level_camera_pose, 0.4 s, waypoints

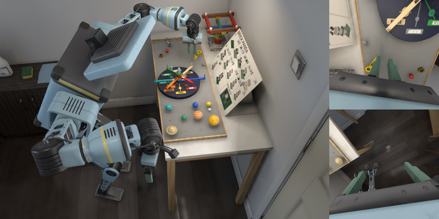R -67 979 539, 0 100 0, -18 0 -98, 110. L 135 1192 1435, 0 100 -1, -99 0 10, 21. Base. Camera 1299, -2 77 63, 100 3 0
R483745385500600500482500402110 L534798609500600499401500510021 B500500500

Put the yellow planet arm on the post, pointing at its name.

L544810624500600500412500548021
